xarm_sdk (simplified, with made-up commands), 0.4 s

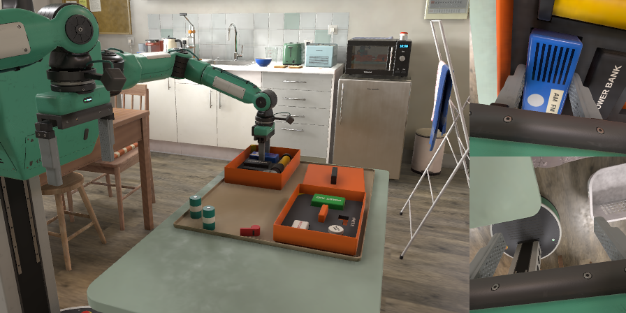R 431 -254 291, 0 0 -100, 0 -100 0, 110. L 441 647 33, 0 0 -100, 3 -100 0, 52. Base. Camera 895 -741 510, -36 88 -31, 93 38 0
right.set_servo_cartesian([431.3, -253.8, 291.2, 179.9, 0.1, 0.0])
right.set_gripper_position(850)
left.set_servo_cartesian([441.4, 647.3, 33.5, 179.9, 0.0, 1.7])
left.set_gripper_position(398)
base.move(0.0, 0.0, 0.0)

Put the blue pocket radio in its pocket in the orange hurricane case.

right.set_servo_cartesian([431.2, -254.1, 291.1, 179.9, 0.1, 0.0])
left.set_servo_cartesian([441.7, 646.6, 32.1, 179.8, 0.0, 1.6])
left.set_gripper_position(514)
